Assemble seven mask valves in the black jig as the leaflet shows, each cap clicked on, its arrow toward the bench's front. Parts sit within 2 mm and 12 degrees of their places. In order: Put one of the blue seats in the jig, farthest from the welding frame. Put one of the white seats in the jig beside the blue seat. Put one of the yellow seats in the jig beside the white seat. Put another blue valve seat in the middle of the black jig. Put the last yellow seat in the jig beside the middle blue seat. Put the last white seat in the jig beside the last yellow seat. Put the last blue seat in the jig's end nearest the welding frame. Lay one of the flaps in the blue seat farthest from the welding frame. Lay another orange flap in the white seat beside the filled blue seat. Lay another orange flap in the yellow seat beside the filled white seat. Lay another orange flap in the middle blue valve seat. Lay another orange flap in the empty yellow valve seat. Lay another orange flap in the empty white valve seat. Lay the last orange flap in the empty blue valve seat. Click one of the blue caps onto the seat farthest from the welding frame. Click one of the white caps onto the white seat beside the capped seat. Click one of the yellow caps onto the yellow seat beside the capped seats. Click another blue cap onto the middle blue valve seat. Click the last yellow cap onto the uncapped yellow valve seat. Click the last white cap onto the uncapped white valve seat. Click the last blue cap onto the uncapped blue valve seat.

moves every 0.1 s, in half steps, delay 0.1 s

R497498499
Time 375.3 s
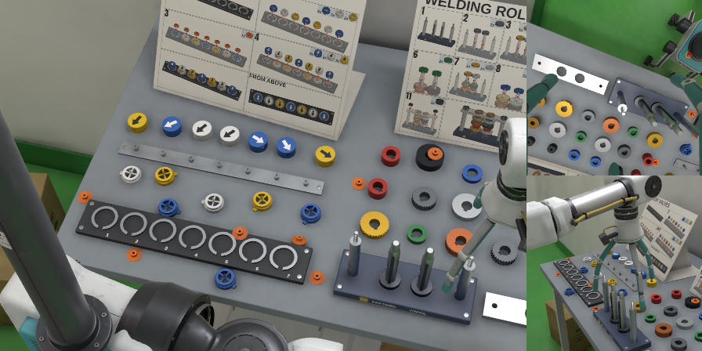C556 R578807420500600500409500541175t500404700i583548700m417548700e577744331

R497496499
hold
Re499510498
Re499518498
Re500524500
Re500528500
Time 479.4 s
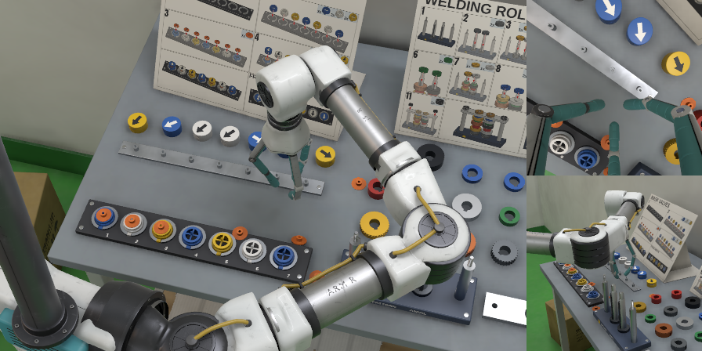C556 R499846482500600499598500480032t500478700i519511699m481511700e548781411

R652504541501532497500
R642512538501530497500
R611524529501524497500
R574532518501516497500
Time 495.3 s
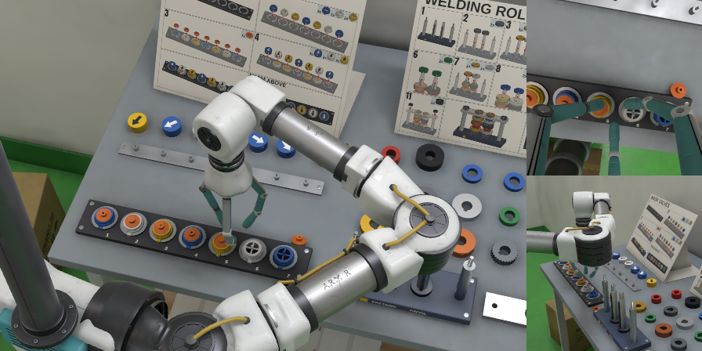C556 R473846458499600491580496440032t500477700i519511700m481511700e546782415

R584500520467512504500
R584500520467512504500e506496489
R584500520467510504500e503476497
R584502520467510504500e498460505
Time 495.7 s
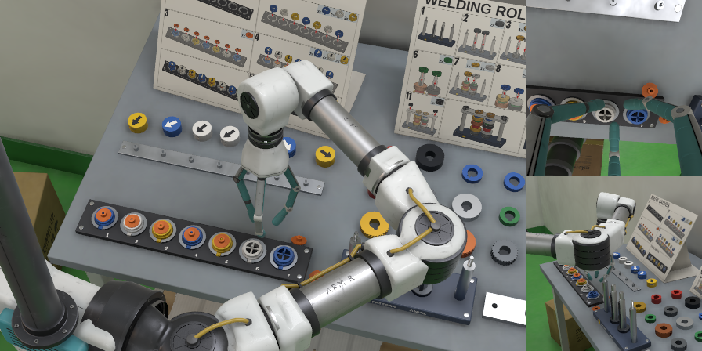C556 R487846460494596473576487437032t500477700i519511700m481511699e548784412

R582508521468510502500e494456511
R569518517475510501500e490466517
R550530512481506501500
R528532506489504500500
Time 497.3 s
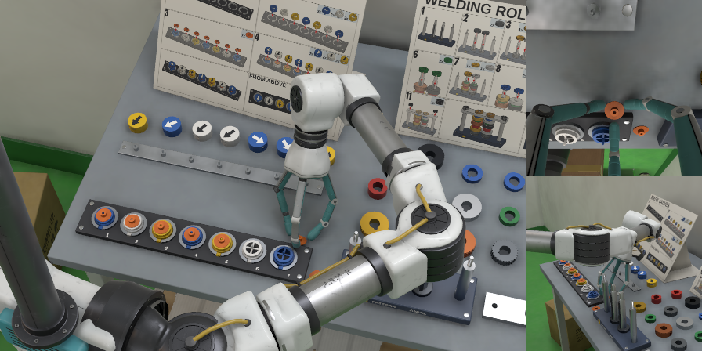C556 R501858460489589456572477435031t500479699i519511700m481511699e548781412

Ri500499500
Rt500503500i496497500m504497500
hold
Rt500499501i500499500m501499500
Rt500503499i495496498m506497498
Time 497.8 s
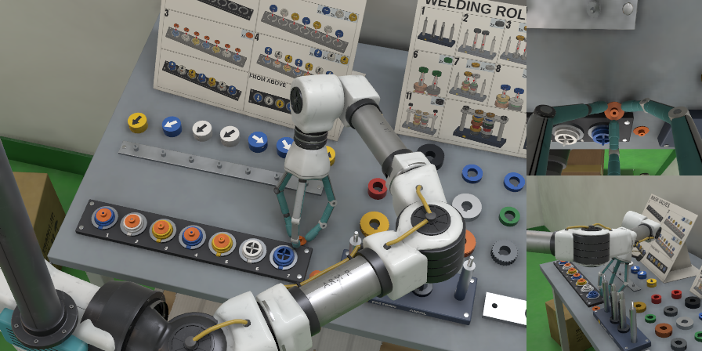C556 R501858459489589456572477435023t500483699i515510699m483509700e548781412

Rt500505499i492495497m509495497
hold
Rt500505499i493496498m508496498
Rt500504499i492495498m508496498
Rt500505498i491495497m510495497
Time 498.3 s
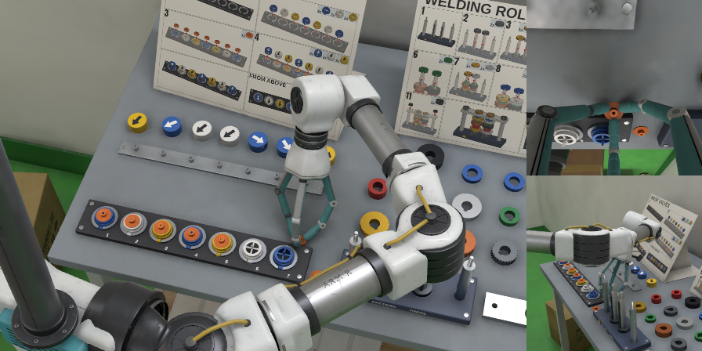C556 R501858459489589456572477435016t500486698i512507698m487507698e548781412

Rt500506498i489494496m511494496
hold
hold
R499492503
R499480507
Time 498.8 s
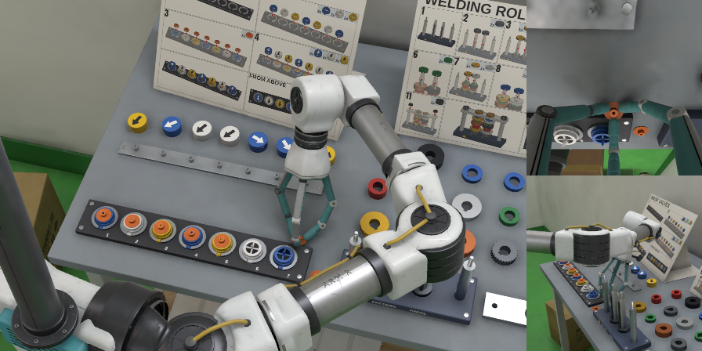C556 R501858459489589456572477435016t500486698i512507698m486507698e548781412

R496454506502500499500
R489432500506500498500t500503499i494496498m507497498
R474424489514500497500
R462428481519500494500
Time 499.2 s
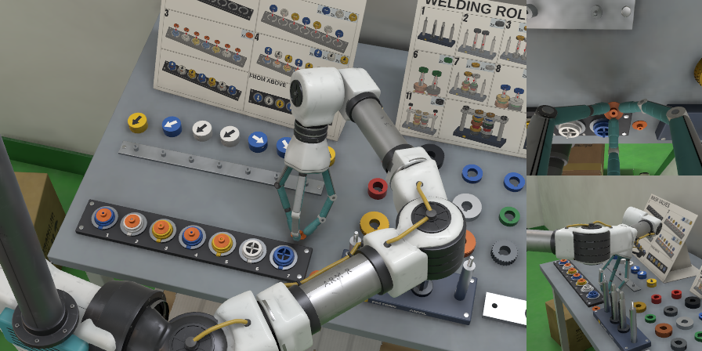C556 R501853460489590457572477435016t500486698i512507698m486507698e548779412

R452450476526500494500
R447472476527500493500
R445488475529500493500e515482466
R444494473529500493500
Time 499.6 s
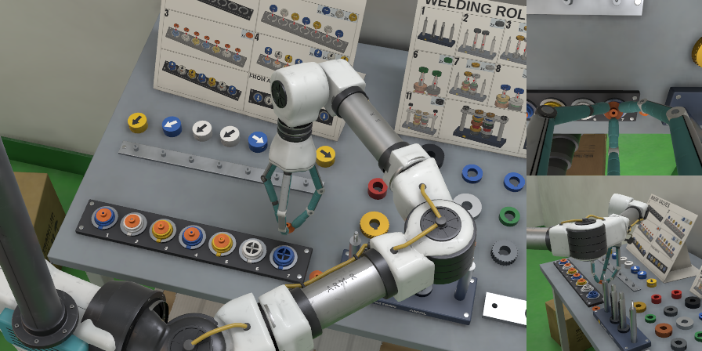C556 R495845458492595469572484432016t500486698i512507698m487507698e550774407

R444496473529500493500
R444496473530500494500
R445496475530500494500
R449500475527500493500
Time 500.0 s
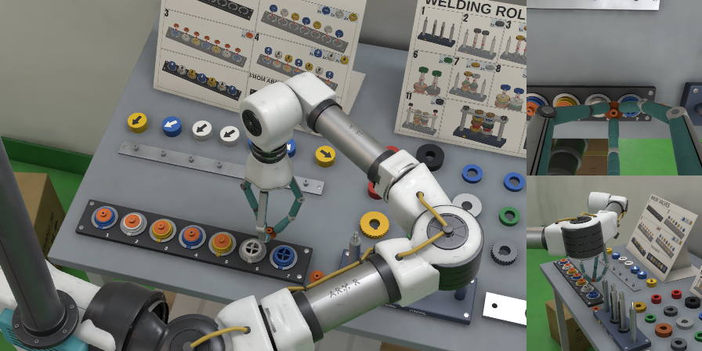C556 R487844455497599483571491430016t500486698i512507698m487507698e551771403

R460514480520500496500
R471526488514500497500
R484524493506500500500
R492514497
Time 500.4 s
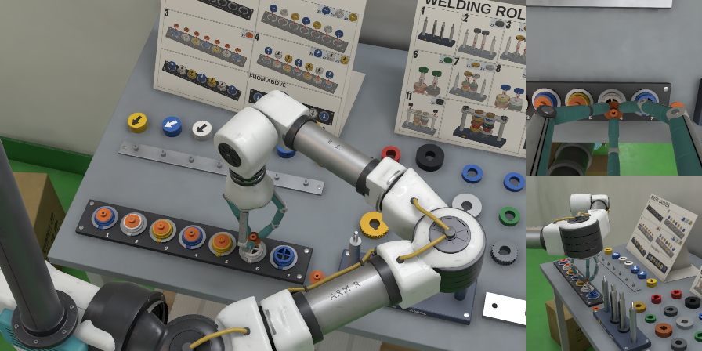C556 R480846452500600499571499430016t500486698i512507698m487507698e552771402

R497504497
hold
hold
hold
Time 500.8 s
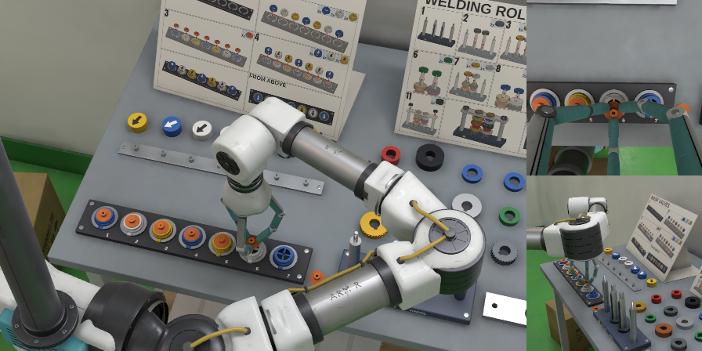C556 R479848452500600500571500430016t500486698i512507698m487507698e552772402

hold
R497504499499500498500
R497510499
R497512499
R497512499
R497512499
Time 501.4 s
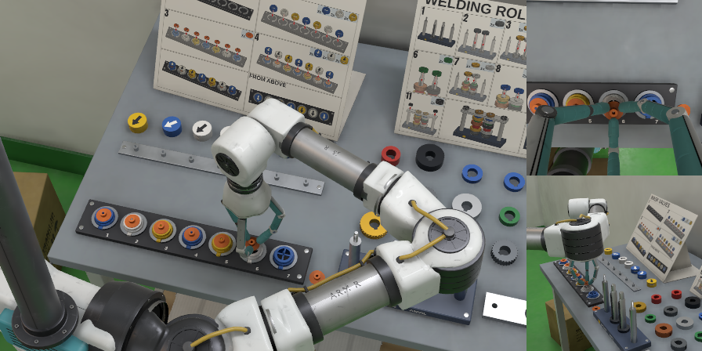C556 R479850452500600500571499430016t500486698i512507698m487507698e552772403

R497512499
R497512499
R497510499
hold
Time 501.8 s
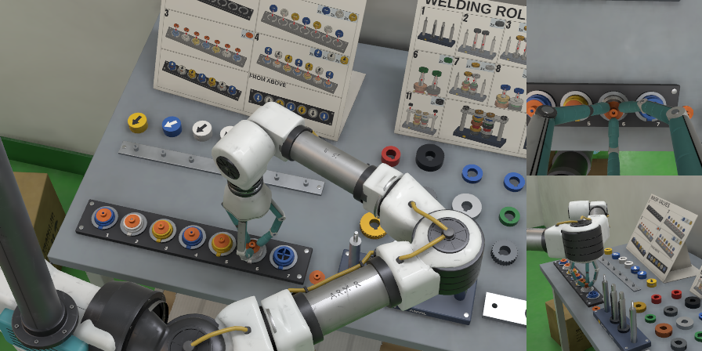C556 R479852452500600500571499430016t500486698i512507698m487507698e552774403

R497502499
hold
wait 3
Rt500501500i497498499m504499499
Rt500496501i502502500m499502500
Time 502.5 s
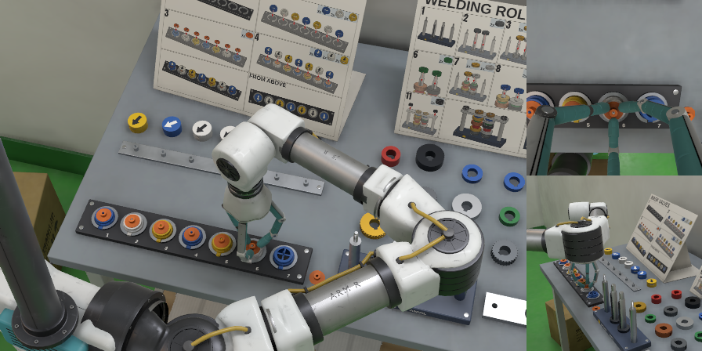C556 R479853452500600500571499430016t500486698i512507698m487507698e552774403

Rt500493502i506504501m495504501
Rt500492502i507504502m494505502
Rt500493502i507504502m494504502
R497498499i502501500m498501500
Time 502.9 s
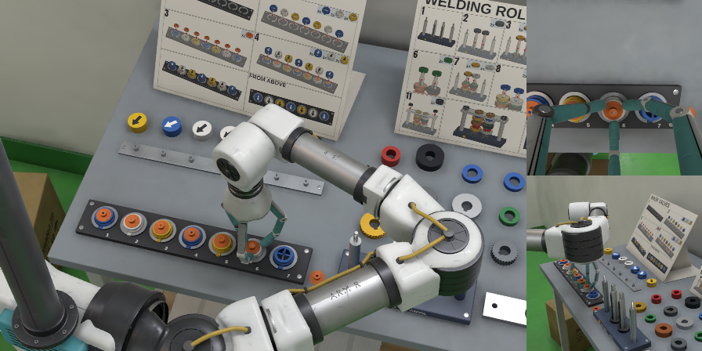C556 R479853452500600500571500430027t500479699i517510699m483510699e552774403

R496484500t500500499
R497470499e500482494
R503460497501492497500t500501500
R512460493501482497500
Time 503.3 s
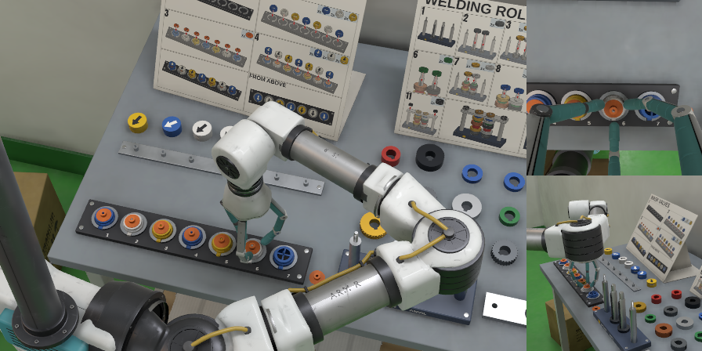C556 R479851452500600500571499430032t500478699i519511699m481511699e552773403

R532470483500456500500
R552482475500430500500
R571492467500410500500
R578496463499400498500
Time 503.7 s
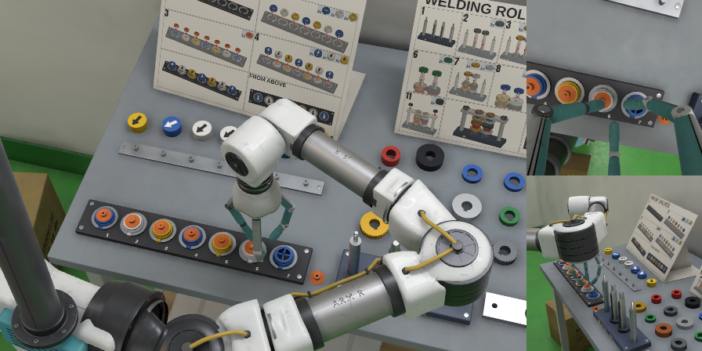C556 R485846449501600500587499451031t500478700i519511699m481511699e554771397

R581498461499396498500e522512394
R581500461499394498500e519512391
R580504464499396498500e512512396
R575512466499402498500e507514405
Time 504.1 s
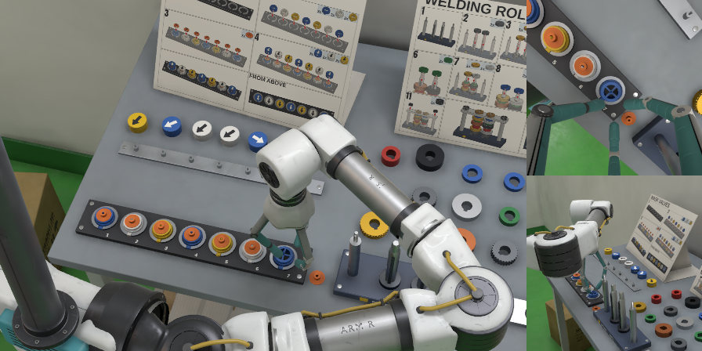C556 R499846443501600501600499507031t500478700i519511699m481511699e558773380

R556524473499424498500e505520425
R536534481499448498500e502516450
R518528491499472498500e500514474
hold
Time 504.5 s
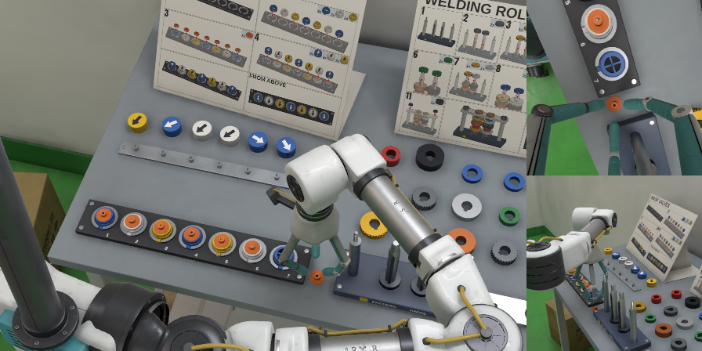C556 R508851439501600501588499547031t500478700i519511699m481511699e559776367

R499504498
hold
hold
R496506500498500501500t500506499i496498500m504498500
R498514501499500503500
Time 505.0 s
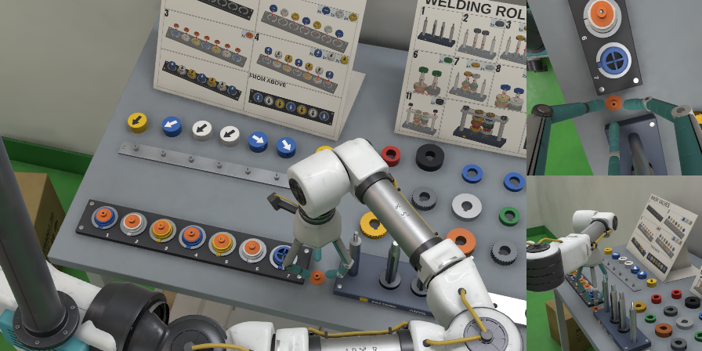C556 R509852439501600501587498550031t500478700i519511699m481511699e559776366

R498522501t500505500i496498500
R498522501t500503500i496498500m504498500
R497522499t500499500i499500500m500499500
R496522500t500504498i494496498m506496498
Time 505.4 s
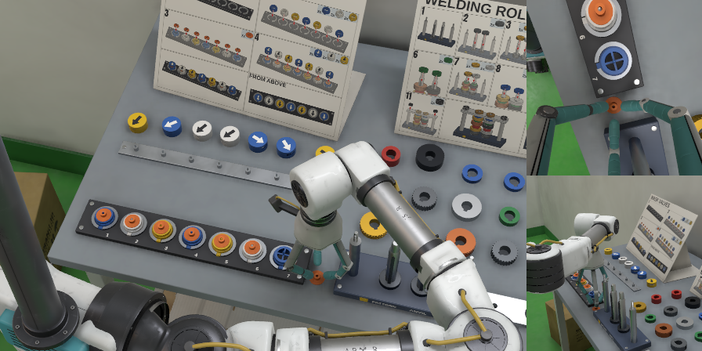C556 R509855439500600500587500550020t500485699i514508699m485509699e559778366

R497520499t500501500i499499500m501499500
R497516497t500501500i498498500m502499500
R497510493t500504499i494497498m506497498
R494504485t500500501i501500501m500500501
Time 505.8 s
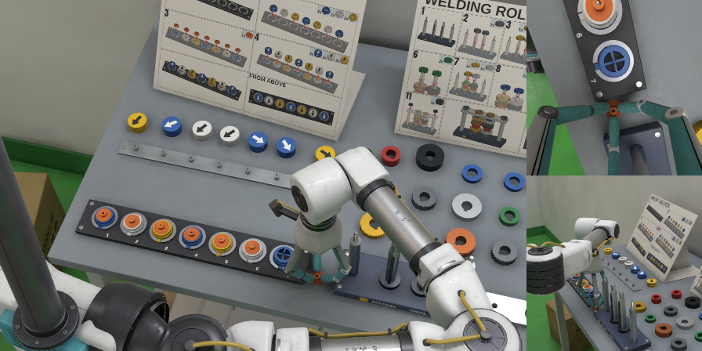C556 R509859439500600500587500550015t500486699i511507699m488507699e559779367

R491500471t500501500i498499500m502499500
R490500459t500504499i493496498m507496498
R490500452t500506497i491495496m509495496
R491498456t500503499i494497498m505497498
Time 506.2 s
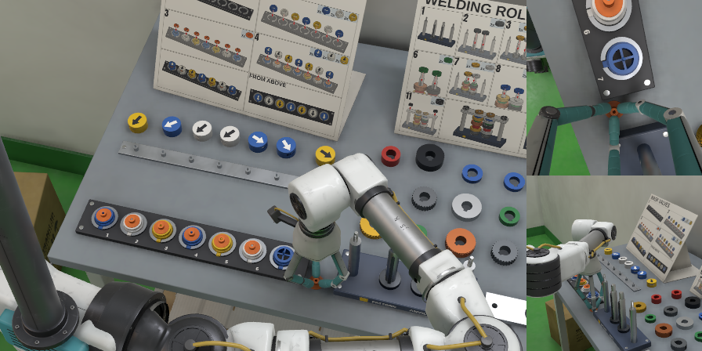C556 R508859436500600501587499550009t500488698i509505698m491505698e559779363

R493492473t500501500i497499499m502499499
R497486493i497498499
R497476503
R497470503i498499499m502499499
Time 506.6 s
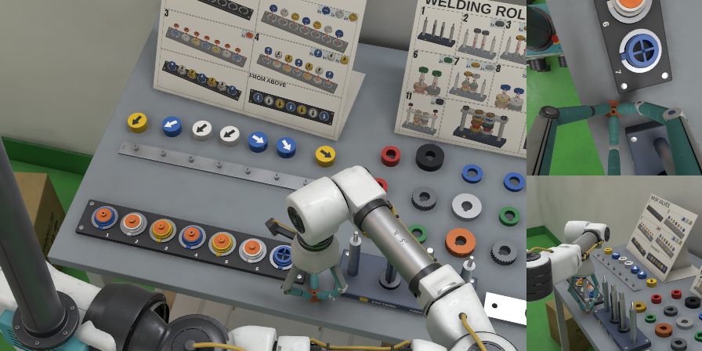C556 R508859430500600501587499550009t500488698i509505698m491505698e559779359

R496464501499500498500t500501500i499500500m501500500
R496462500501500497500t500499500i500501500m499500500
R497472499t500498500i501501500m499501500
Rt500498500i502501500m498501500
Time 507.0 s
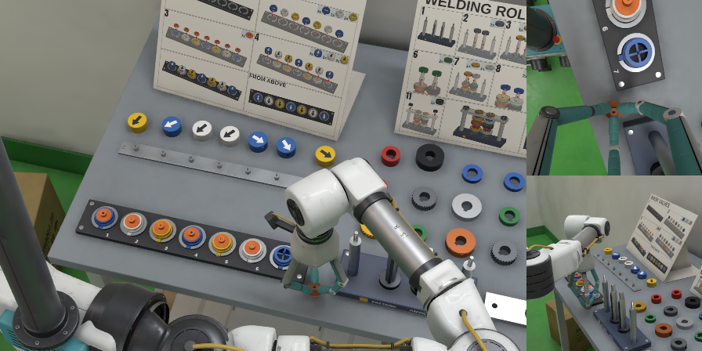C556 R508854431501600501587499550010t500488699i509505698m490505698e559778359

Rt500497500i502501500m498501500
R497496499t500493501i507504501m493504501
Ri507504501
Rt500495501i506503501m495503501
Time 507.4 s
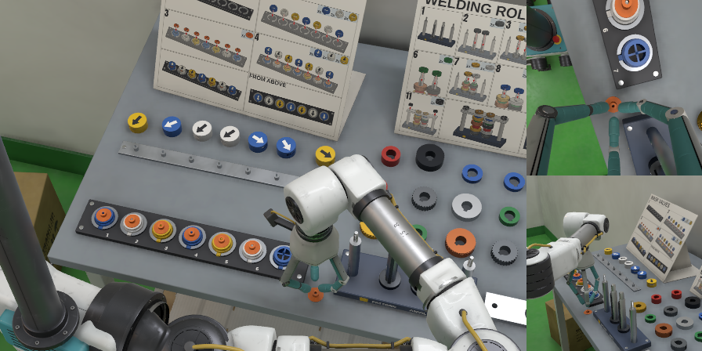C556 R508852431501600501587498550018t500483699i512507699m487507698e559778359

Rt500498500i503502500
R497508499499506498500m498501500
R500528496499514498500
R500542496500518500500m499501500
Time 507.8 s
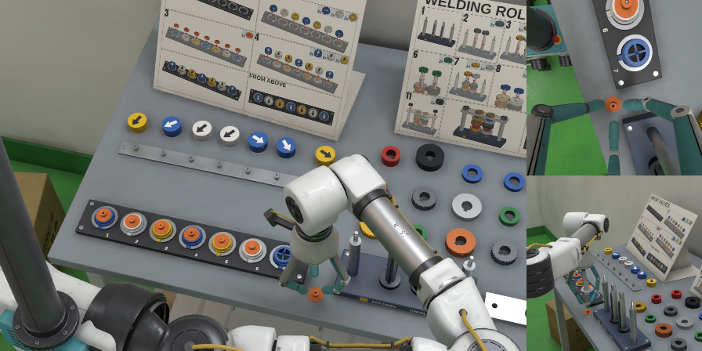C556 R508852431501600501587498549030t500478699i518511699m482510699e559778359

R500544496
R499534498
R497524499
hold
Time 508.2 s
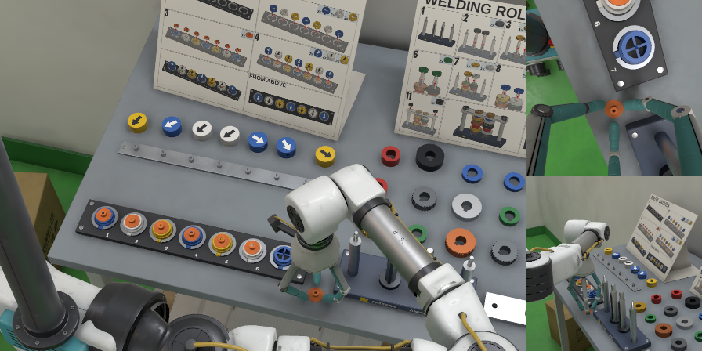C556 R508859430501600501591498542030t500478699i519511699m481511699e559780359

Rt500501500i498499500m502499500
R498508501t500503501i497497501m503498501
hold
Ri497498500m503498500
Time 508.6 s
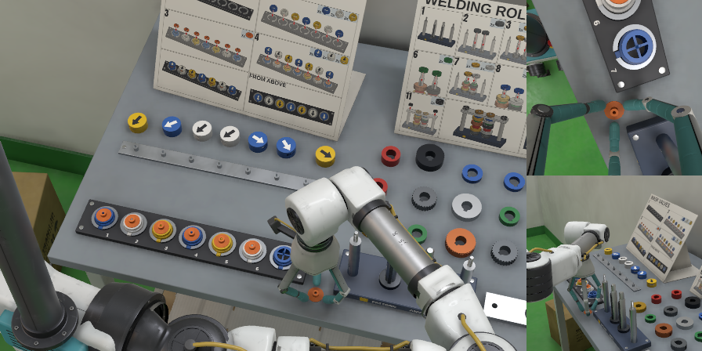C556 R508859430501600501591499542029t500480699i517511699m482511699e559780359

Rt500504499i495497498m505497498
Rt500508498i490494497m511494497
Rt500511496i487492495m513492495
Rt500509497
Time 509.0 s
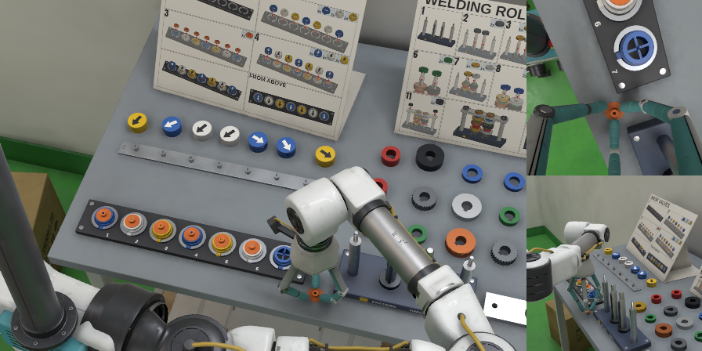C556 R508860430501600501591499542021t500482699i513508698m486509698e559780359

Rt500507498
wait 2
R499494498e499490492
R497480499499502498500e501486493
R493456505500506500500
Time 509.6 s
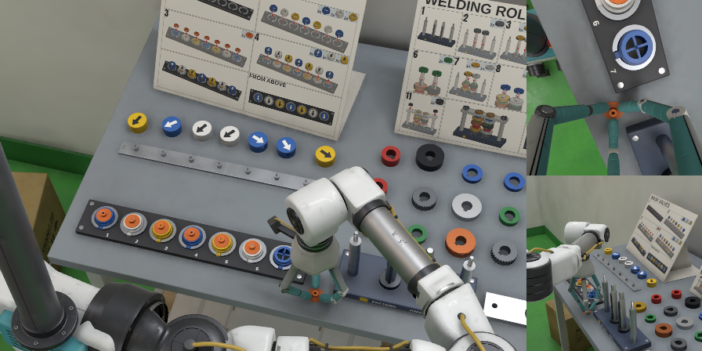C556 R508860431501600501591498542017t500485698i512506698m486507698e559780359

R483432516500514500500
R464420540500532500500
R447422562500552500500
R433444581499566503500
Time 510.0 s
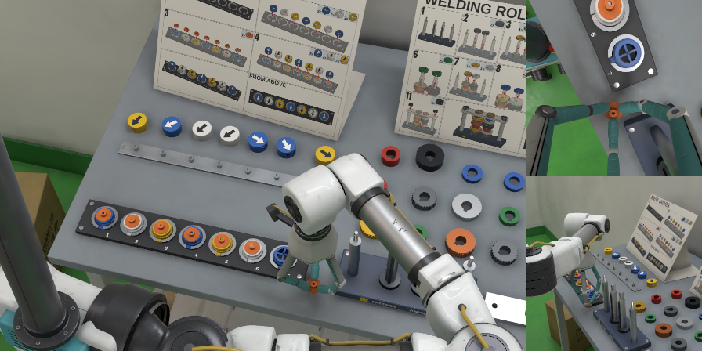C556 R506851433501600501594498535017t500486698i512507698m486507698e559776363

R432472583499568503500
R444504565501556502500
R461524543501538502500
R478524520
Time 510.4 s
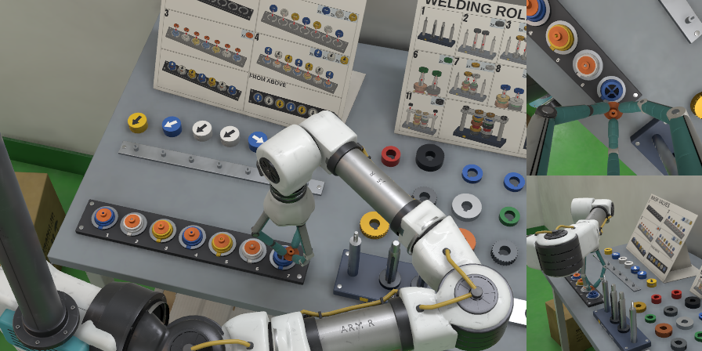C556 R496845446501600500600499500017t500486698i512507698m486507698e558773383

hold
R496504501
R497500499502502499500
hold
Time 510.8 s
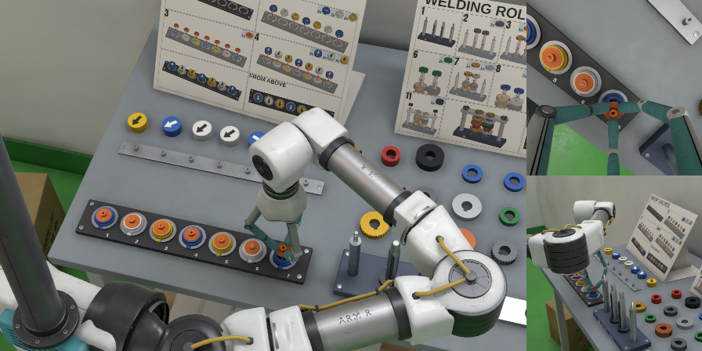C556 R494848448500600500600500491017t500486698i512507698m486507698e557774387

hold
R497498499500500500500
R497500499
R496506501497500499500
R496510501
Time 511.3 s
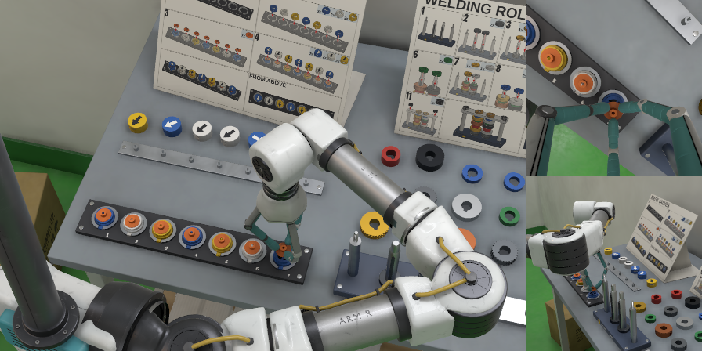C556 R494849448500600500600500491017t500486698i512507698m486507698e557774386

R496512501
R497512499
R497512497
R497512497
